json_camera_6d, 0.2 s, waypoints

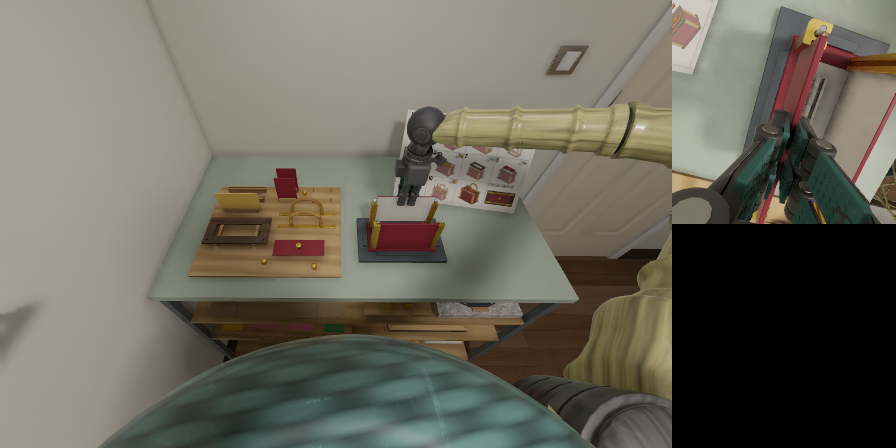R 205 -74 803, 0 64 77, 0 77 -64, 5. Base. Head -10 51. Camera 731, 0 -63 -78
{"arm": {"position": [0.205, -0.074, 0.803], "rotation": [1.000, 0.001, 0.003, 0.001, 0.770, -0.638], "gripper": 0.005}, "base": [0.000, 0.000, 0.000], "head": [-0.173, 0.889]}

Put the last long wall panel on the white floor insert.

{"arm": {"position": [0.205, -0.056, 0.825], "rotation": [1.000, -0.008, 0.004, 0.009, 0.769, -0.639], "gripper": 0.000}, "base": [0.000, 0.000, 0.000], "head": [-0.168, 0.888]}
